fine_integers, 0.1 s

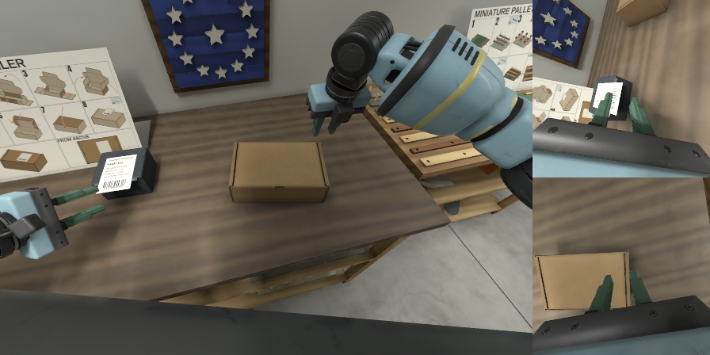R 604 -103 163, 22 5 -97, 24 -97 0, 30. L 400 386 114, 80 -29 -53, -59 -16 -80, 31. Base. Head 4 53. Camera 185 5 510, 61 4 -79, 7 -100 0
60441,-10301,16324,-30703,-3818,-3601,3013,39995,38577,11416,-17326,17172,-12272,3091,0,0,0,715,9191

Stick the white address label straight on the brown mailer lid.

58629,-8817,15924,-30804,-3286,-3612,5013,40004,38575,11407,-17326,17173,-12271,3091,-8,3,3,736,9183
